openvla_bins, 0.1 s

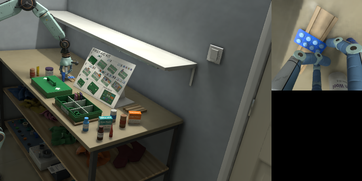R -502 -107 2097, -4 90 44, -80 23 -55, 38, tips 0 21 119, 26 15 147, -26 15 147. Base. Camera 779, 14 -92 -38

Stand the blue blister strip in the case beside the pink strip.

128 128 128 128 128 128 68 128 128 128 127 127 128 129 127 128 128 128 128
